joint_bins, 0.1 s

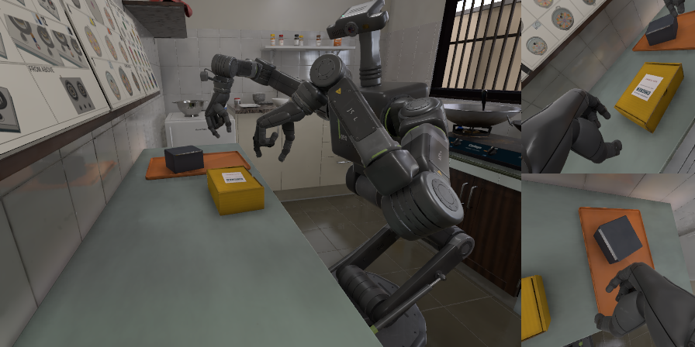R joints 134 46 -110 100 102 -93 98, 489 -220 982, -28 32 -90, 60 -67 -43, 25, tips 15 19 124, 15 75 125, 7 43 74, -10 40 66, -21 39 60. L joints 70 45 -28 129 70 -98 35, 444 158 990, 10 -11 -99, -87 48 -14, 25, tips 15 -19 124, 15 -74 125, 7 -44 75, -10 -40 66, -21 -39 60. Torso joints 184. Base. Camera 669 782 1169, -29 -90 -33, -95 31 -1

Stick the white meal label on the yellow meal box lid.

128 128 128 128 128 128 128 66 128 128 128 128 128 128 128 128 128 128 128 128 128 128 128 127 129 129 128 128 128 128 66 128 128 128 128 128 128 128 128 128 128 128 128 128 128 128 128 128 128 128
